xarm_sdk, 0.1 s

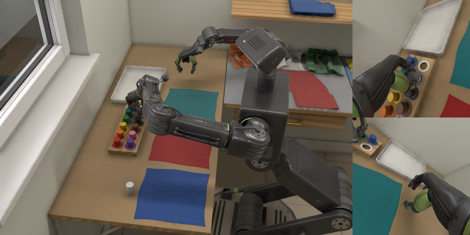R 395 -373 124, 1 0 -100, 100 -9 1, 43, tips 15 18 124, 24 76 125, 7 76 125, -10 40 66, -22 39 59. L 548 -91 66, -2 -1 -100, -83 55 1, 22, tips 15 -28 124, 24 -66 125, 6 -65 125, -10 -43 56, -22 -42 51. Base. Camera 52 1250 1141, 19 -76 -62, -97 -23 -1
right.set_servo_cartesian([395.4, -373.5, 123.8, 179.4, -0.2, 84.6])
right.set_gripper_position(384)
right.move_thumb(15.0, 17.8, 124.1)
right.move_index(23.9, 76.4, 125.1)
right.move_middle(6.8, 76.0, 124.6)
right.move_ring(-9.7, 40.5, 65.5)
right.move_little(-21.6, 39.2, 59.2)
left.set_servo_cartesian([547.7, -90.9, 66.0, 179.5, -0.9, -123.5])
left.set_gripper_position(195)
left.move_thumb(14.8, -28.5, 123.7)
left.move_index(23.7, -65.7, 125.0)
left.move_middle(6.0, -65.2, 124.9)
left.move_ring(-10.3, -43.1, 55.6)
left.move_little(-22.1, -42.3, 50.7)
base.move(0.0, 0.0, 0.0)

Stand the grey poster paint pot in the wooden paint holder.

right.set_servo_cartesian([395.4, -373.4, 123.8, 179.4, -0.2, 84.6])
right.set_gripper_position(385)
right.move_thumb(15.1, 17.6, 124.1)
right.move_index(23.8, 76.4, 125.1)
right.move_middle(6.7, 76.1, 124.6)
right.move_ring(-9.8, 40.5, 64.9)
right.move_little(-21.5, 39.1, 58.5)
left.set_servo_cartesian([547.5, -91.7, 61.8, 179.4, -0.9, -123.5])
left.set_gripper_position(65)
left.move_thumb(16.2, -40.6, 120.3)
left.move_index(22.7, -59.5, 123.2)
left.move_middle(6.0, -59.0, 122.6)
left.move_ring(-10.5, -43.4, 55.4)
left.move_little(-21.7, -42.3, 50.6)
base.move(0.1, -0.1, 0.0)
